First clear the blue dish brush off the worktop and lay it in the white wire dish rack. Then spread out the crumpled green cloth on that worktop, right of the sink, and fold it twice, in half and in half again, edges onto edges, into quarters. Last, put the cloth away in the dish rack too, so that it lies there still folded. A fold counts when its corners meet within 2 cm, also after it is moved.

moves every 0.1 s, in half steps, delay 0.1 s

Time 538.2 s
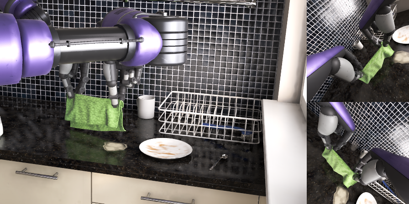C516 R468609652500600500517500599000t526566718i542590720m511590720r482575598l461573589e506527503 L423609674500600500429500430000t527432718i542407720m511408720r482425598l461427589e300468689

hold
hold
hold
hold
hold
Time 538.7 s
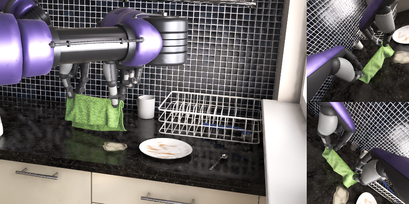C516 R468609652500600500517500599000t526566718i542590720m511590720r482575598l461573589e505527503 L423609674500600500429500430000t527432718i542407720m511408720r482425598l461427589e300468689

hold
hold
hold
hold
hold
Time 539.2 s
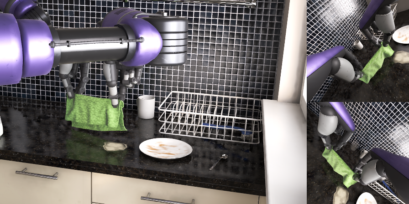C516 R468609652500600500517500599000t526566718i542590720m511590720r482575598l461573589e506527503 L423609674500600500429500430000t527432718i542407720m511408720r482425598l461427589e300468689

hold
hold
hold
hold
hold
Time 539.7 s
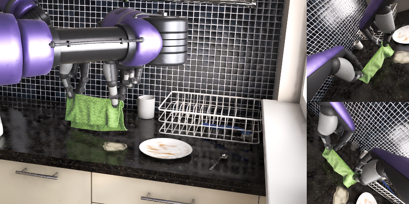C516 R468609652500600500517500599000t526566718i542590720m511590720r482575598l461573589e505527503 L423609674500600500429500430000t527432718i542407720m511408720r482425598l461427589e300468689

hold
hold
hold
hold
hold
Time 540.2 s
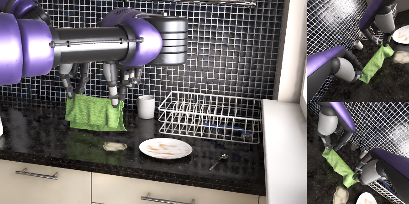C516 R468609652500600500517500599000t526566718i542590720m511590720r482575598l461573589e505527503 L423609674500600500429500430000t527432718i542407720m511408720r482425598l461427589e300468689

hold
hold
hold
hold
hold
